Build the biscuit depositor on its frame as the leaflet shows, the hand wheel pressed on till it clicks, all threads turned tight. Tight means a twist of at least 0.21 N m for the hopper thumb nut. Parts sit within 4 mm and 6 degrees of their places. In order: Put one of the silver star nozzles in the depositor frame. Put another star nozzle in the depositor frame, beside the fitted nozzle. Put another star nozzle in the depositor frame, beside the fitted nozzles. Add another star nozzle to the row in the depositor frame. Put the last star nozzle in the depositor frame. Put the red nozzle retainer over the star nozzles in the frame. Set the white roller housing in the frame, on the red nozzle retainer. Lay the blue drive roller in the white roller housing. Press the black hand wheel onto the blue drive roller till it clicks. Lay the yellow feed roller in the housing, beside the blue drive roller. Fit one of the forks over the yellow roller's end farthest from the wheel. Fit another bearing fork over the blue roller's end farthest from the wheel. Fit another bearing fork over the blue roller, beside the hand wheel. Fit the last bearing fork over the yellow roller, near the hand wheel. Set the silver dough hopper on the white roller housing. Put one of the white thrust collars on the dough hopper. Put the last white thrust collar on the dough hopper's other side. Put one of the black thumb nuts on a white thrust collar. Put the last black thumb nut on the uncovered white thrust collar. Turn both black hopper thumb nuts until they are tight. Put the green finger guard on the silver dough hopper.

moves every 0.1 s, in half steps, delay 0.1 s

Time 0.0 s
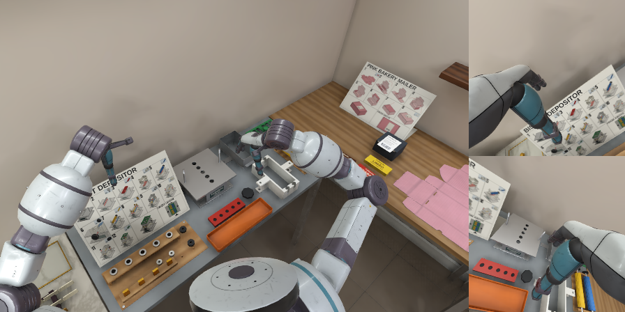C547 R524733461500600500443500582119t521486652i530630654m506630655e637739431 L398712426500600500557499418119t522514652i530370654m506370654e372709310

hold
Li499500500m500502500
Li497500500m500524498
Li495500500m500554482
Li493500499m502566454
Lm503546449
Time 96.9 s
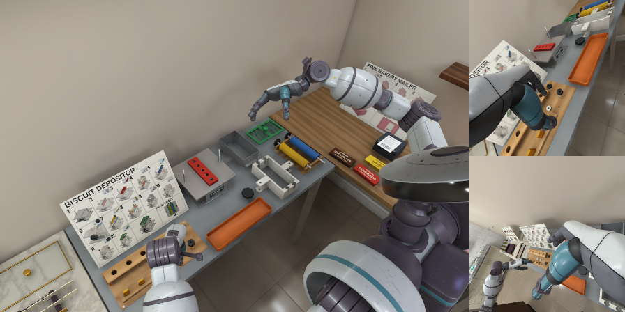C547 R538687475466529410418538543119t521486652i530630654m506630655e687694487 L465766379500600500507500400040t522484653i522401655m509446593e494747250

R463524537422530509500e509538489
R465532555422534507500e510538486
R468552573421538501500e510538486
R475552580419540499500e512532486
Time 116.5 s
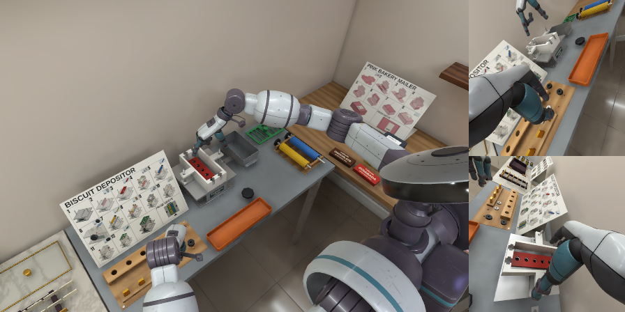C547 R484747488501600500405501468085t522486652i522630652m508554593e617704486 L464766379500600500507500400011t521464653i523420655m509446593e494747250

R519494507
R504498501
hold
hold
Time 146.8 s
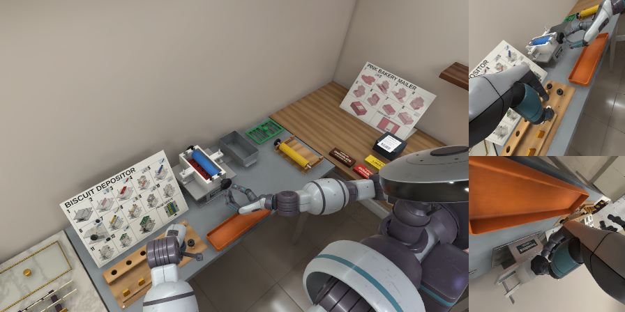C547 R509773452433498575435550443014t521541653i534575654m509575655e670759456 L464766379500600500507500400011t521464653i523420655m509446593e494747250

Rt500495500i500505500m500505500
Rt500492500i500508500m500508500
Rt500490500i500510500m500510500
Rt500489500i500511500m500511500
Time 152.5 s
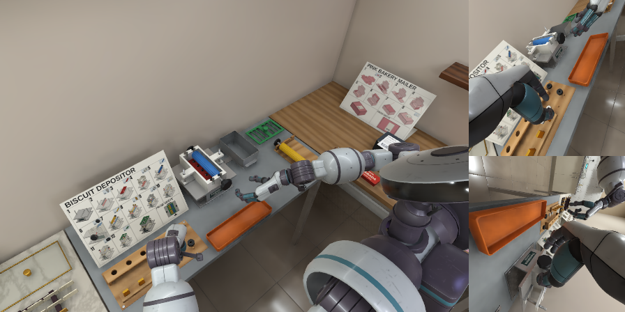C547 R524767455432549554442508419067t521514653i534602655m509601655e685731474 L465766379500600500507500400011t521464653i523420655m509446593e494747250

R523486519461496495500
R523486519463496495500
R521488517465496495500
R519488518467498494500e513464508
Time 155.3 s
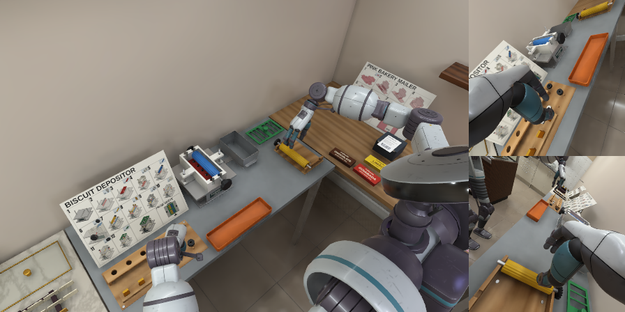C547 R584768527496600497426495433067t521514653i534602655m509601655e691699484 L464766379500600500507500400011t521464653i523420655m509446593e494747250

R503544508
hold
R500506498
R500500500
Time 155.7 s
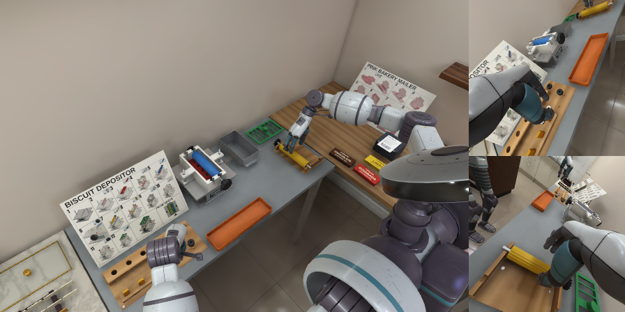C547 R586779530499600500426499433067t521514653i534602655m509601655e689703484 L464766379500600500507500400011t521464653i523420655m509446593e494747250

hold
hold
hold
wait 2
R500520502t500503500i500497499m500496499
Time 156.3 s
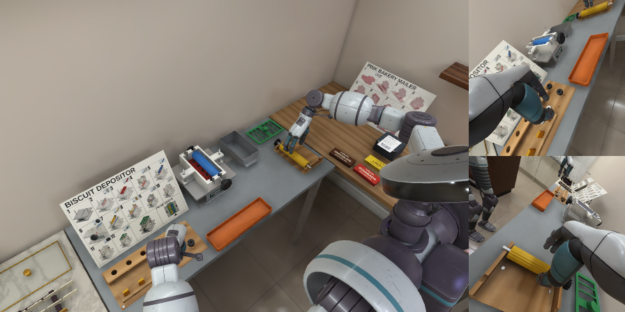C547 R586779530500600500426500433067t521514653i534602655m509601655e689703484 L464766379500600500507500400011t521464653i523420655m509446593e494747250

R501538504t500505500i500495499m500494499
R500546502502502500500i500495500
R500540502t500504500i500495500m500495500
R500538500500500500500t500504500
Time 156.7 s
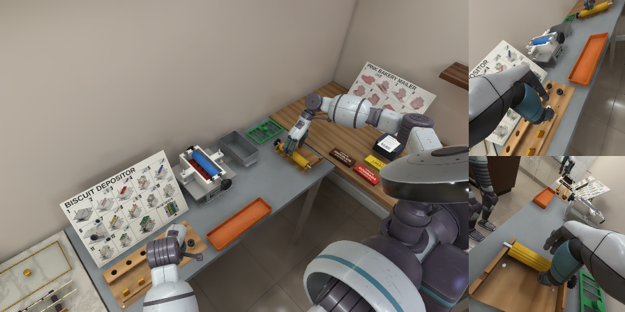C547 R586785530500600500425500434058t521518653i534597654m509596654e688705484 L464766379500600500507500400011t521464653i523420655m509446593e494747250

R500530500t500499500i500500501m500501500
R500516500t501508499i500496500m500497499
R500506500t500501500i500499500m500499500
Rt500503500i500498500
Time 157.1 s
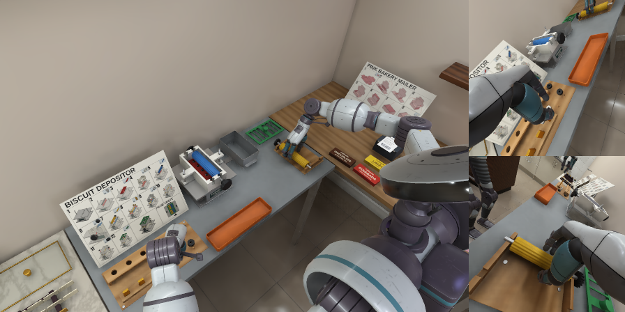C547 R586791530500600500425500434052t521521653i534594655m509594654e686708484 L464766379500600500507500400011t521464653i523420655m509446593e494747250

Rt500499501i500501500
Ri500499500m500499500
Rt500504500i500495500m500496500
Rt500505500
Rt500505500i500495500m500496500
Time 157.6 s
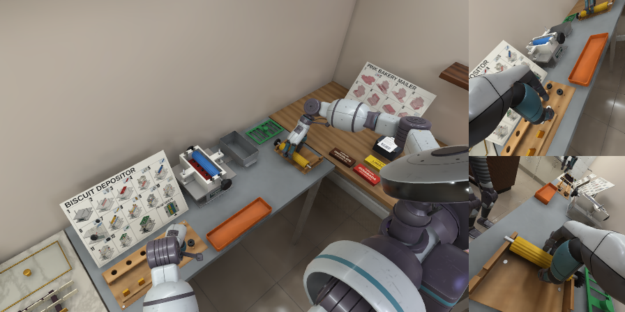C547 R586792530500600500425500434044t522525653i534590655m509590654e686708484 L464766379500600500507500400011t521464653i523420655m509446593e494747250

Rt500504500i500495500m500496500
Rt500504500i499500500m500496500
Rt500505500i500501500m500501500
Rt500506498i500496499m500498499
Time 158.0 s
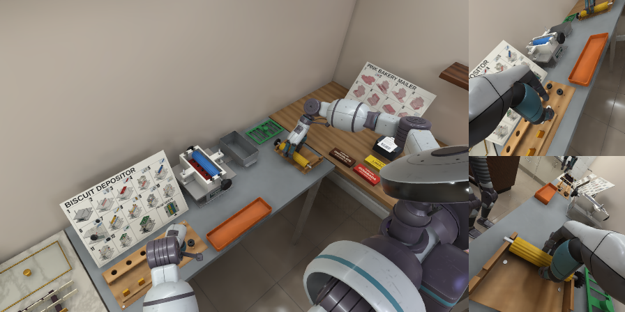C547 R586791530500600500425500434037t522530654i533588655m509587654e686708484 L464766379500600500507500400011t521464653i523420655m509446593e494747250

Rt501521494i499487497m500490496
Rt503534488i498480495m499482494
Rt504538486i498479494m499480493
Rt504538486i498479494
Rt504539485
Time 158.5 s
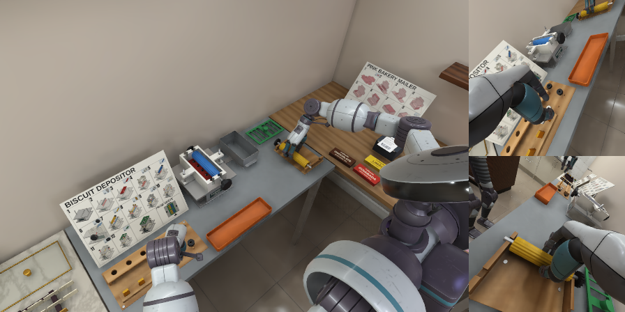C547 R586792530500600500425500434032t522532653i534585654m508585654e686708484 L464766379500600500507500400011t521464653i523420655m509446593e494747250

hold
R500496500
R500476500e506482503
R498448498
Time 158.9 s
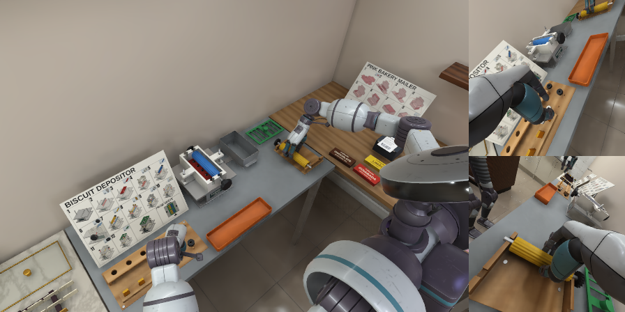C547 R586791530500600500425500434032t522533653i534585654m509585654e686708484 L464766379500600500507500400011t521464653i523420655m509446593e494747250

R492416497
R483400490
R465400483498500500500
R446410477498500502500e484476512
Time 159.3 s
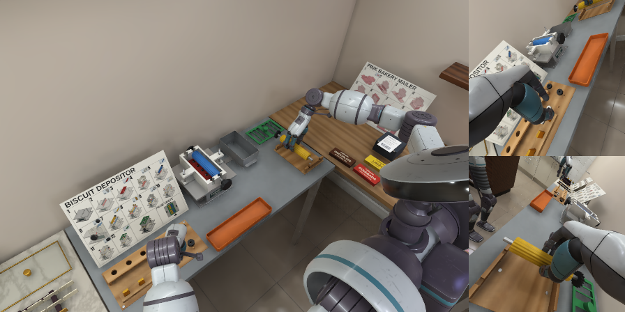C547 R583773529500600501425500434032t522533653i534585654m509585654e689702485 L465766379500600500507500400011t521464653i523420655m509446593e494747250

R427430472496500503500e468484515
R417442467496500503500e456492516
R408458462496500503500e448502515
R406470460496500503500e441506514
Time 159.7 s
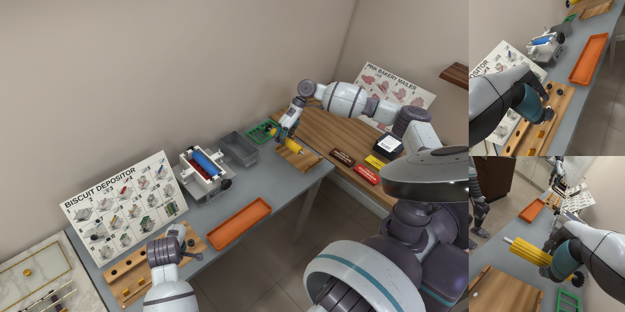C547 R567759523498600499425498433032t522533653i534585654m509585654e682699487 L464766379500600500507500400011t521464653i523420655m509446593e494747250

R404474459497500505500e437508513
R404474461e435506509
R404478461499500504500e433506509
R404478459497500505500e430506507
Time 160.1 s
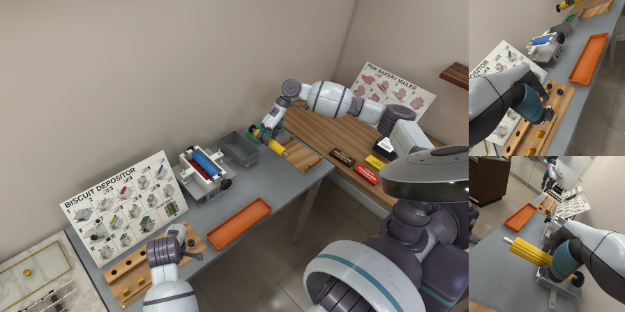C547 R544754513496600496425494434032t522533653i534584654m509585654e665700491 L464766379500600500507500400011t521464653i523420655m509446593e494747251

R404480459497500505500e428506506
R404474459499500504500e428502504
R406476458499500504500e426500502
R406478458497500505500e423500498
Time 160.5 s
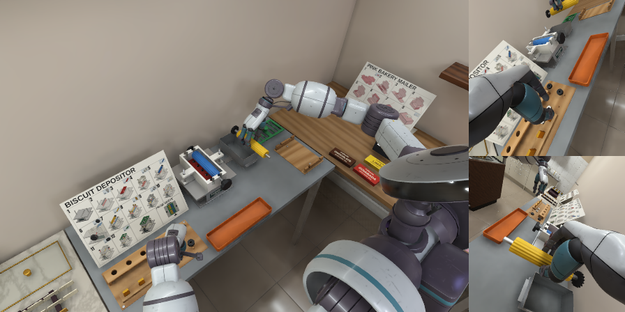C547 R525750505494600494426491434032t522533653i534584654m509585654e653701492 L464766379500600500507500400011t521464653i523420655m509446593e494747251

R404476461497500505500e421498497
R404476461499500504500e418498493
R404480459499500504500e418498491
R404474459499500504500e417494487
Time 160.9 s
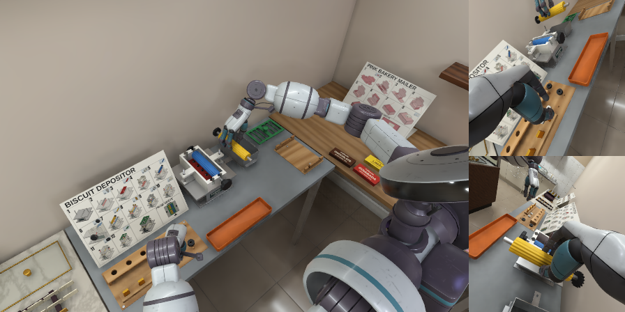C547 R505746496492599492426488434032t522532653i534584654m509585654e635701491 L464766379500600500507500400011t521464653i523420655m509446593e494747251

R404474459499500504500t505539485e417492483
R404478459497500505500e416492479
R406488458497500505500e416496475
R408502462499500504500e417502471
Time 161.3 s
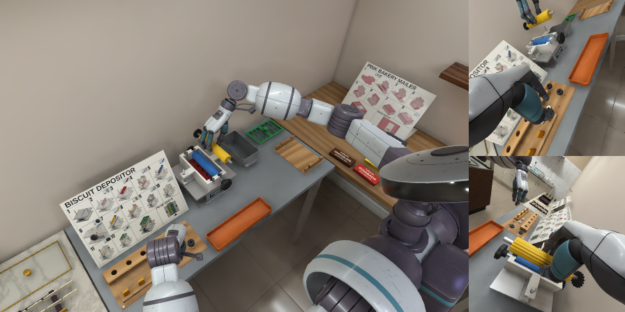C547 R484741487489599489426485434032t522532653i534584654m509585654e617700487 L464766379500600500507500400011t521464653i523420655m509446593e494747251

R425534470e433516471
R449562479500502502500e454528474
R476566489e479532481
R496546499501500504500e494522489
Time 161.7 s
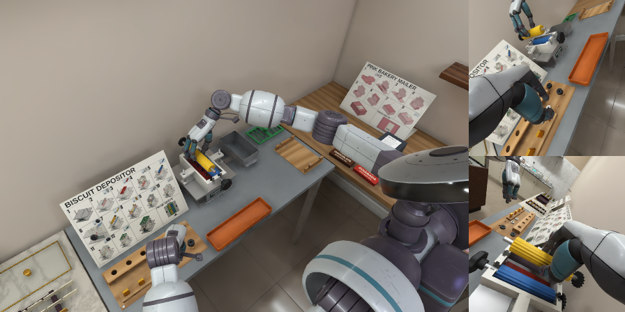C547 R469751481488599488426483435032t522532653i534584654m509585654e601703481 L464766379500600500507500400011t521464653i523420655m509446593e494747250

R504522501e503512495
Re502506500
R500500498500500500500
hold
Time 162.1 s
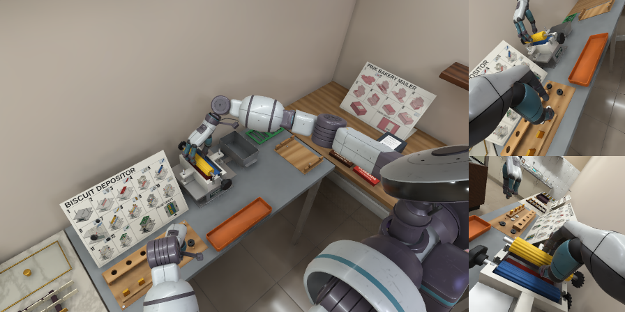C547 R469755481487598488427482434032t522532653i534584654m509585654e600706479 L465766379500600500507500400011t521464653i523420655m509446593e494747250

R500498500
R502500500
R504508501500502500500
R504518501
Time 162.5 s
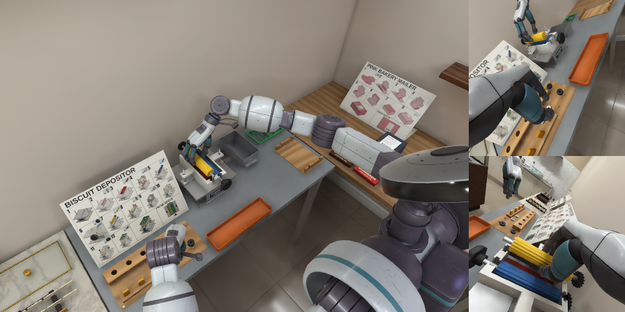C547 R469756481487598488426482435032t522532653i534584654m509585654e601706479 L464766379500600500507500400011t521464653i523420655m509446593e494747250

R502520500
R500518500
R500514500
R500512500
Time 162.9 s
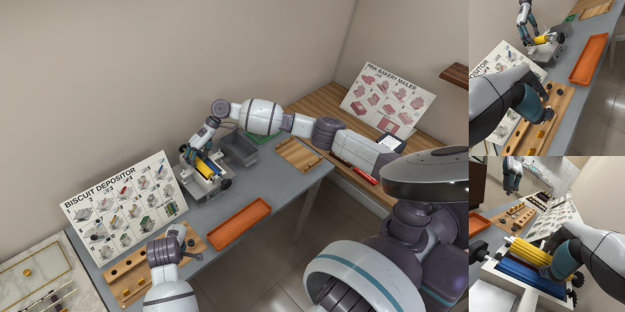C547 R469761482487598488426482435032t522532653i534584654m509585654e601708478 L464766379500600500507500400011t521464653i523420655m509446593e494747250

R500506498
hold
hold
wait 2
R502498500t504530490i498484496m500486495 L492504499500488500500
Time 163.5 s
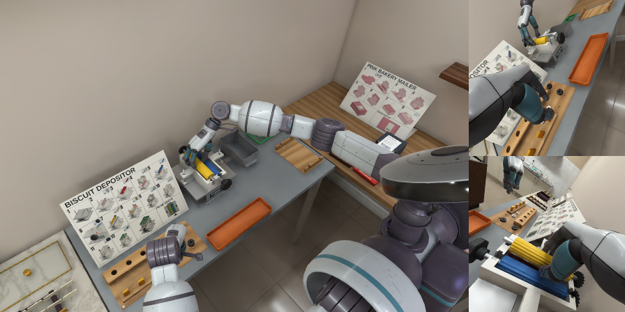C547 R469763481487598488426482435032t522532653i534584654m509585654e600709478 L464766379500600500507500400011t521464653i523420655m509446593e494747250

Rt501511498i499495499m500495499 L482508500500474500500
R500498500t500499500i500501500m499500500 L478512501500466500500
Rm499501500 L476512499500462502500
Rt499493500i500504500m500505500 L474512500500462502500
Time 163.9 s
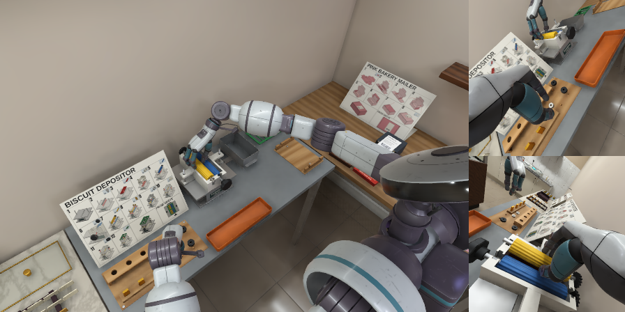C547 R469762481487598488426482435028t522535652i534583654m508583653e600709478 L461768379500600500526500403011t521464653i523420655m509446593e497751251

R502498500t499492500i500507500m501507500 L474512502500462502500e521532517
R502474502t500492500i500507500m501508500 L474512502500462502500e521534521
R507448509502500500500m500505501e510470517 L474516502500462502500
R524430529504500499500i500501501m500501501e523458523 L476532501500466502500
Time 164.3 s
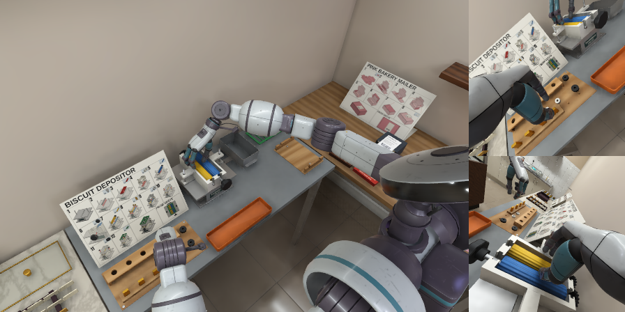C547 R469759482487598488426482435046t521525653i534591654m509592654e602707480 L455771379500600500552500414011t522464653i523420655m509446593e501757255

R545436550504500497500e536460525 L482552500500470502500
R562462568506500497500i500499500e544474526 L490558501498482502500
R571486579507500495500e548482524 L496546503498492502500
R574500585507500495500t500500501e547488520 L498528502
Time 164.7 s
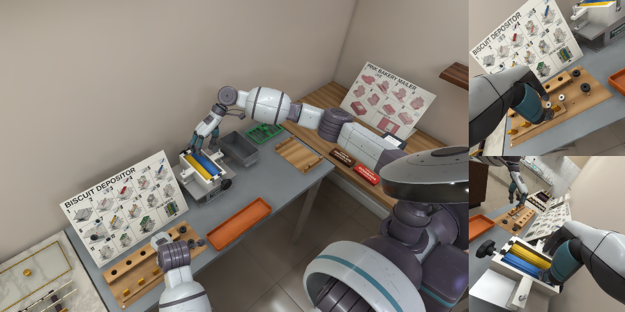C547 R480748493488599493426486434047t522524653i534591655m509592655e611700485 L451781379500600500566500425011t522464653i523420655m509446593e507763258

R574502583507498495500e543488516
R574502583507498495500e540486515
R574504583507500495500e538486513
R574508583507500495500e536490511
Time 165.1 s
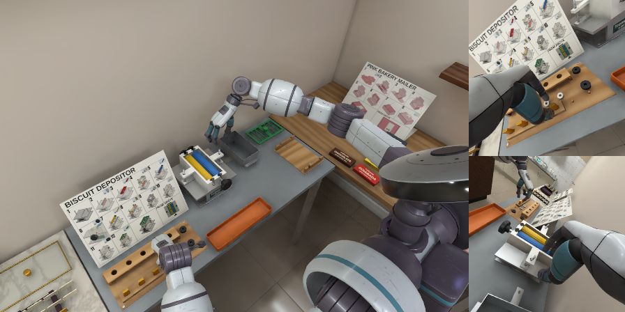C547 R494749510491600498426492433047t522524654i534591655m509592655e618699488 L451784379499600500567500425011t522464653i523420655m509446593e508763258

R572516581507500495500e532494510
R567540574507500495500e525504505
R555562563507500495500e514514500
R538582543e503526494
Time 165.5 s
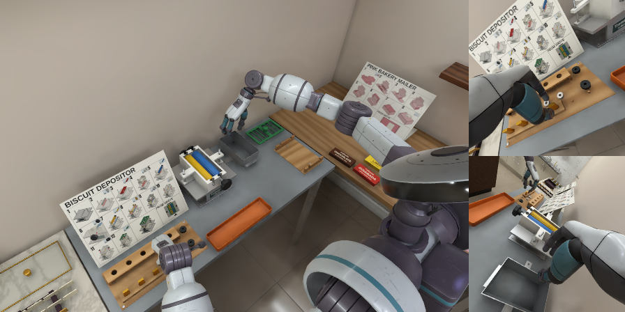C547 R509753527494600503426497433047t522524654i534591655m509592655e625698490 L451784379499600500567500425011t522464653i523420655m509446593e508763257

R522594525e495534491
R508580511
R501554504
R500524500
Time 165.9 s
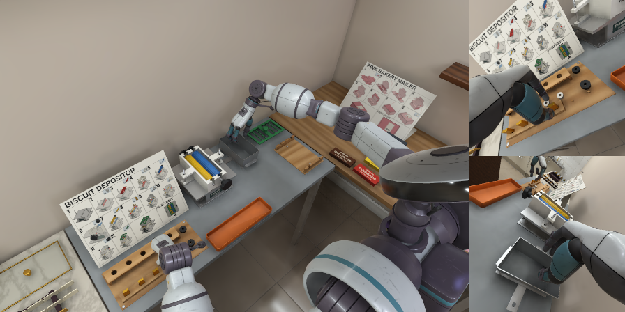C547 R515772534495600504426499433047t522524654i534591655m509592655e624705488 L451784379499600500567500425011t522464653i523420655m509446593e508763257

R502508498502500500500
hold
R500500500
Rt500499500i500502500m500501500 L500502500
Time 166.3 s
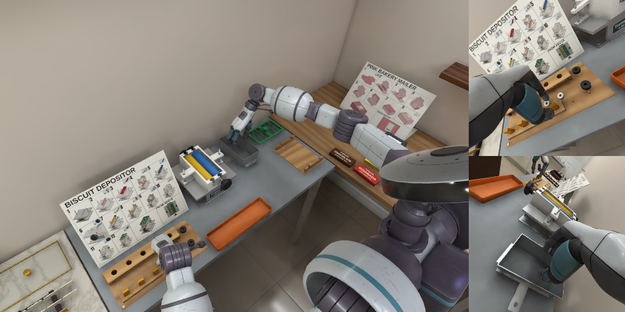C547 R515775534495600505426500433047t522524654i534591655m509592655e624706487 L451783379499600500567500425011t522464653i523420655m509446593e508763258

Rt500496500i500505500m500505500 L503510504
Rt500492500i500508500m500508500 L505520505
Rt500490500i500510500m500510500 L505522503
Rt500489500i500511500m500510500 L502518502
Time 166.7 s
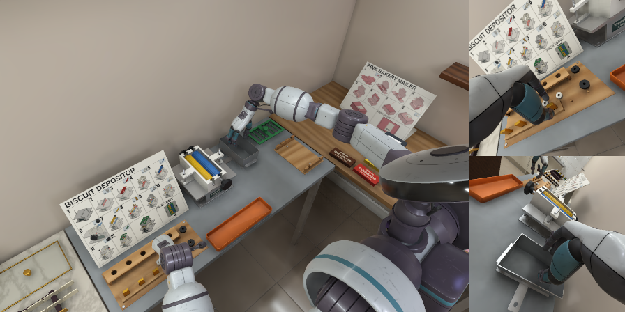C547 R515775534495600505426500433056t522520654i534596655m509597655e624706487 L452786380499600500567500425011t522464653i523420655m509446593e509764258

Rt500489500i500511500m500511500
Rt500489500i500511500m500511500 L500504500
Rt500489500i500511500m500511500
Rt500489500i500510500m500511500
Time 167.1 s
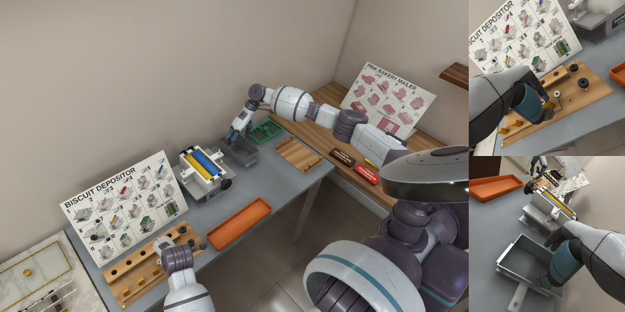C547 R515775534495600505426500433083t521506654i534610655m509610655e624706487 L452788380499600500567500425011t522464653i523420655m509446593e510764258

Rt500489500i500510500m500511500
Rt500492500i500507500
hold
Lt500497500i500501500
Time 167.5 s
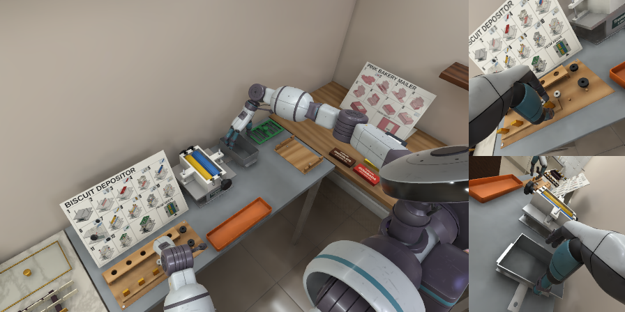C547 R515775534495600505426500433112t521492653i534625655m509624655e624706487 L452788380499600500567500425011t522464653i523420655m509446593e510764258

Rt500499500 Lt500494500i501504501
hold
Lt500495500i501505500
Lt500495500i501507500
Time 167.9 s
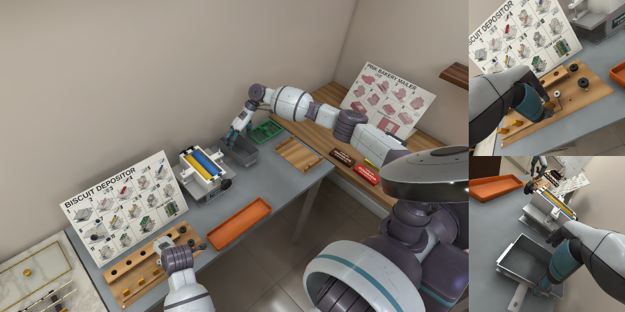C547 R515775534495600505426500433114t521491653i534625655m509625655e624706487 L452788380499600500567500425004t522459653i524424656m509446593e510764258

Lt499495500i500507500
Lt499495500i500507500
Lt500499499i500503499
Lt501496498i501506498m500500499
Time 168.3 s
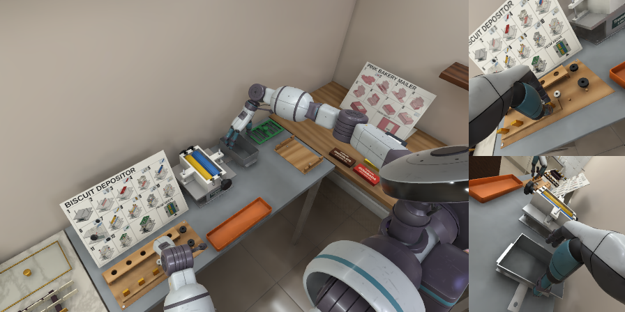C547 R515775534495600505426500433113t521491653i534625655m509625655e624706487 L452788380499600500567500425000t521455654i524429656m509446593e510764258

Lt501492497i501509496m500501496
Lt501489497i502510497
Lm500500496
L500494500m500500496
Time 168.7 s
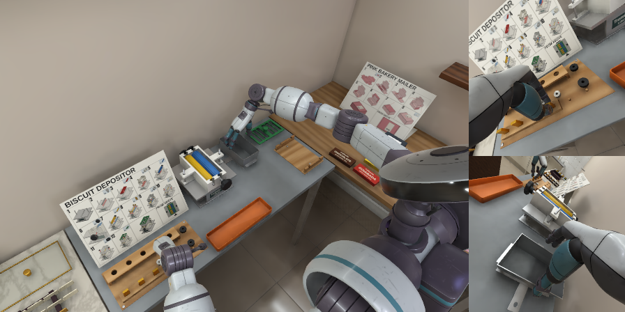C547 R515775534495600505426500433113t521491653i534625655m509625655e624706487 L452788380499600500567500425000t521454653i524431655m509446590e510765258

L500472502t501491497i501511496m500500496
L503446508m500500496
L510424527
L517418550500500498500i502510497m500500496
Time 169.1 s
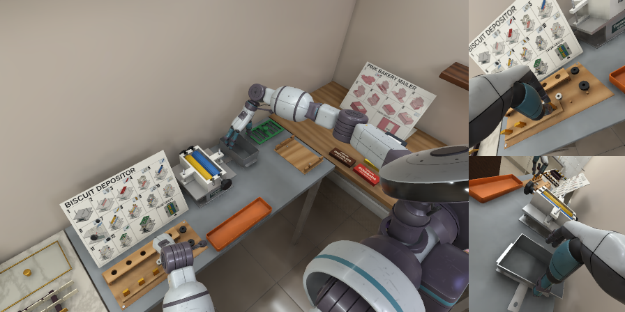C547 R515775534495600505426500433113t521491653i534625655m509625655e624706487 L452780381499600500567501425000t521454653i524431655m509446585e505763261

L527430577
L533448592m500500496
L536460600
L536462602m500499498
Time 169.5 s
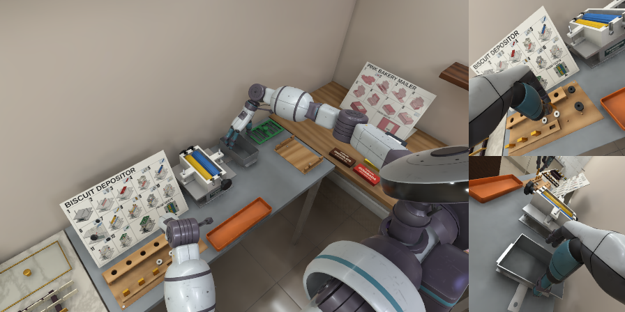C547 R515775534495600505426500433113t521491653i534625655m509625655e624706487 L458768395500600500567500425000t521454653i525431655m509446581e499764276

L536462602
L536462602
L536464602
L536464602
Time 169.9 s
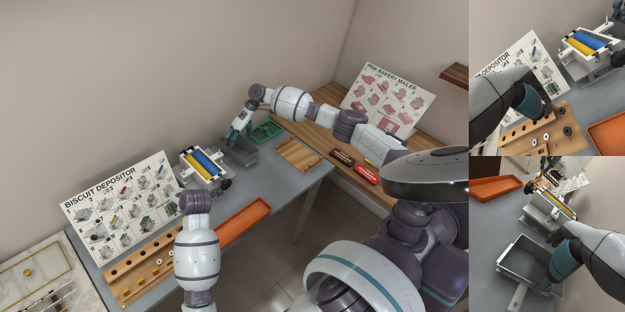C547 R515775534495600505426500433113t521491653i534625655m509625655e624706487 L466759420500600500567500426000t521454653i525431655m509445579e494765307

L536464600
L534464600
L528466603
L519470606t503492498m500499500
